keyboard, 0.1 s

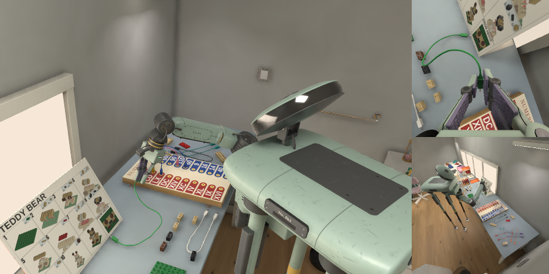R -197 786 1106, -33 93 -15, -77 -18 62, 11. Base. Camera 1749, 3 47 88, 100 -7 0

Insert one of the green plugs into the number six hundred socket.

> d2 w18 k2 e1 j2 x11
